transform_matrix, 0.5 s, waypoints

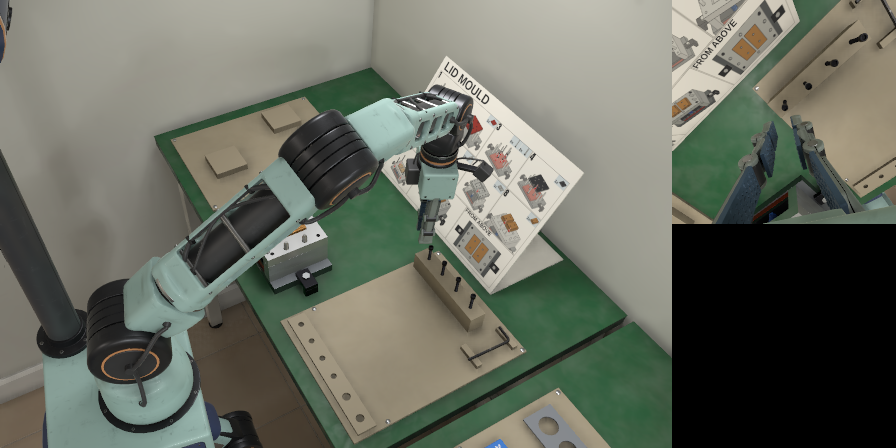R 572 189 125, -1 1 -100, -31 -95 -1, 22. Base. Camera 115 -566 1059, 23 64 -73, 94 -33 1
matrix: 0.952 -0.307 -0.010 0.572 -0.307 -0.952 0.010 0.189 -0.012 -0.006 -1.000 0.125; gripper: 0.022
base: 0.000 0.000 0.000

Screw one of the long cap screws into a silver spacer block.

matrix: 0.957 -0.290 -0.002 0.587 -0.290 -0.957 0.007 0.182 -0.004 -0.006 -1.000 0.110
